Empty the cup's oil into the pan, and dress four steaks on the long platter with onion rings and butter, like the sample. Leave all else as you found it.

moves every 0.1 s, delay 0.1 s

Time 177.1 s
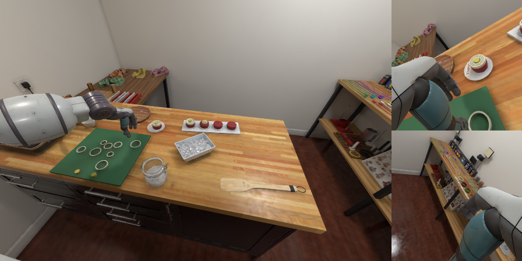C541 R659558286500600500584500554119t521486652i530630654m506630655e663551169 L411635398500600501497501400047t521476653i530408655m506409655e339558282 E512541

L454513483
L470520489500498500500
L486522495
L498516500
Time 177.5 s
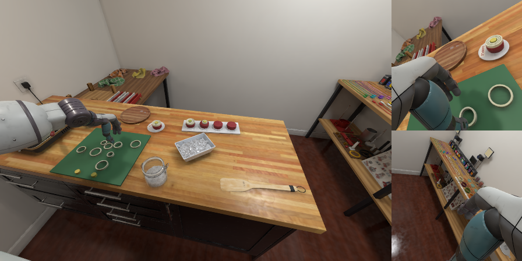C541 R660558286500600500584500554119t521486652i530630654m506630655e663551169 L392640391500600500501500400047t521476653i530408655m506409655e334554271 E512541

hold
hold
L500499499
hold
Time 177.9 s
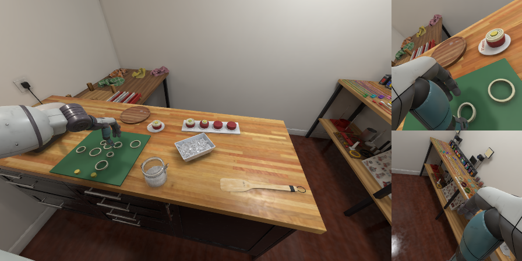C541 R659558286500600500584500554119t521486652i530630654m506630655e663551169 L392643391500600500501500400047t521476653i530408655m506409655e333555270 E512541

hold
L499508501
L499516502
L499520501
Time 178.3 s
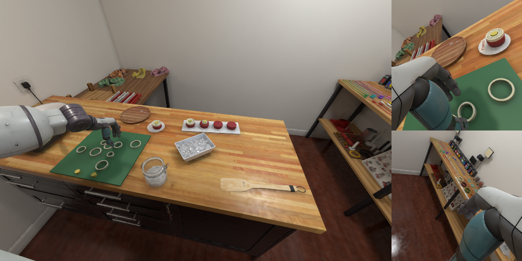C541 R659558286500600500584500554119t521486652i530630654m506630655e663551169 L392644391500600500501500400047t521476653i530408655m506409655e334555271 E512541

L499518500
L499514500
L500509500e502499505
L501505500
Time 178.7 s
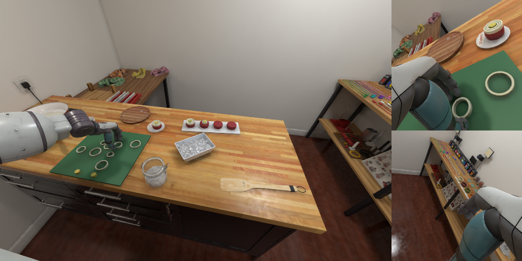C541 R659558286500600500584500554119t521486652i530630654m506630655e663551169 L391651391500600500501500400047t521476653i530408655m506409655e335557273 E512541

L500501500
hold
hold
Li499500500
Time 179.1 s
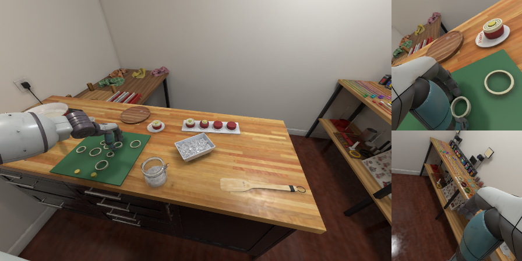C541 R659558286500600500584500554119t521486652i530630654m506630655e663551169 L391652391500600500501500400047t521476653i530408655m506409655e334556273 E512541

Lt500497500i500505500m500504500
Lt500495500i500506500m500505500
Li500506500m500505500
L500502500500500500500t500496500i500503500m500505500
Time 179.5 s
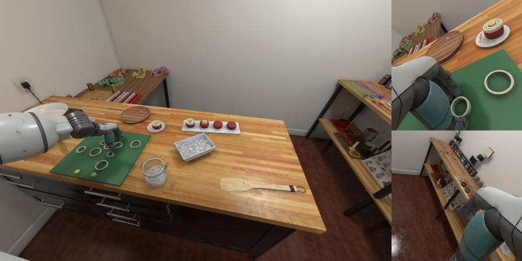C541 R659558286500600500584500554119t521486652i530630654m506630655e663551169 L391652391500600500501500400042t521474653i530411655m506412655e334556273 E512541

Lt500501500i500501499m500505500
Lm500505500
Lm500505500
L500501500t500498500i500502500m500500499
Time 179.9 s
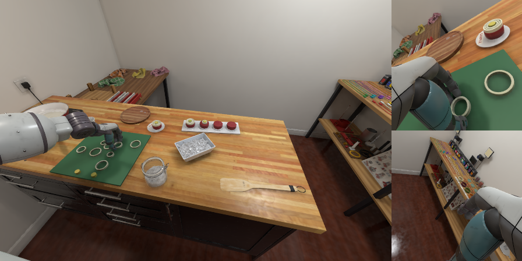C541 R659558286500600500584500554119t521486652i530630654m506630655e663551169 L391652391500600501501501400038t521473653i530411655m506418655e334556273 E512541

Lt501495500i500503500
hold
Lm500501500
L500500500i500503499m500502500
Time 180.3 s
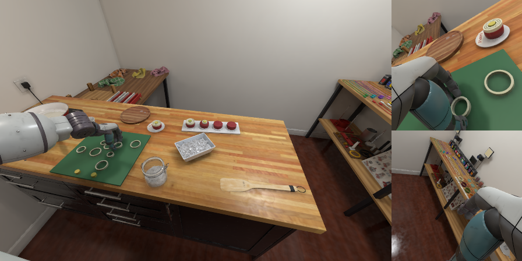C541 R659558286500600500584500554119t521486652i530630654m506630655e663551169 L391652391500600500501500400037t521472653i530412655m506417654e334556273 E512541

L500490500
L502478501
L509463504t500495499i499503500
L519458507499501500500
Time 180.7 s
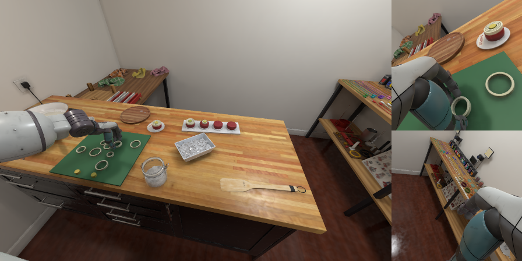C541 R659558286500600500584500554119t521486652i530630654m506630655e663551169 L392648391500600500501500400036t521472654i530413654m506418654e334555272 E512541

L534466513498502499500
L547481518497503499500
L555494522497503499500
L556498523497504499500
